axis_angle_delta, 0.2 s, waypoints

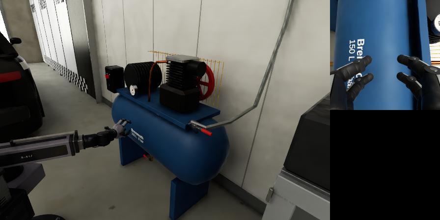R 497 -514 664, 94 -30 -16, 13 -12 98, 44, tips 18 -30 146, 18 30 147, -18 30 147, -18 -30 147. Camera -590 -856 1280, 91 7 -40, 8 -100 2

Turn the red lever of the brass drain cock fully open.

position: 0.0 0.0 -2.5; rotation: -0.30 -0.95 -0.01 0.9; gripper: 4.4; thumb: 0.0 0.0 0.0; index: 0.0 0.0 0.0; middle: 0.0 0.0 0.0; ring: 0.0 0.0 0.0
